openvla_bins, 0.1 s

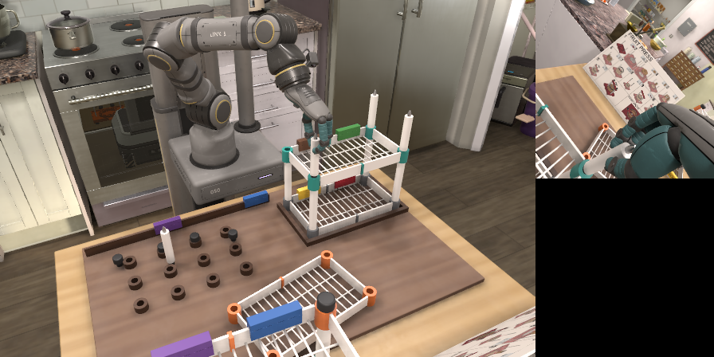R 90 -62 811, 5 82 56, 53 46 -71, 9, tips 14 26 104, 21 47 105, 5 48 105. Base. Camera 663, -3 -82 -57

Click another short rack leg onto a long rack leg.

128 128 128 128 128 128 0 128 128 128 128 128 128 128 128 128 128 128 128
